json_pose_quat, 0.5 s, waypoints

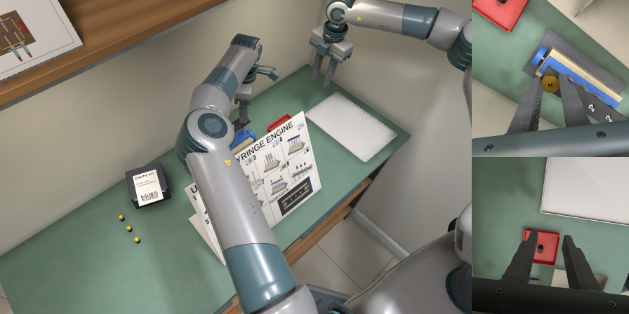R 719 -325 219, 0 1 -100, -98 -18 0, 38. L 736 -34 180, 0 0 -100, -81 59 0, 26. Base. Camera 138 333 977, 49 -27 -83, -49 -87 0
{"right": {"position": [0.719, -0.325, 0.219], "rotation": [0.002, -0.769, 0.639, 0.001], "gripper": 0.038}, "left": {"position": [0.736, -0.034, 0.180], "rotation": [0.001, 0.455, -0.891, -0.002], "gripper": 0.026}, "base": [0.000, 0.000, 0.000]}

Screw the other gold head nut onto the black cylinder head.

{"right": {"position": [0.719, -0.325, 0.220]}, "left": {"position": [0.737, -0.034, 0.174], "rotation": [0.001, 0.138, -0.990, 0.001], "gripper": 0.016}}
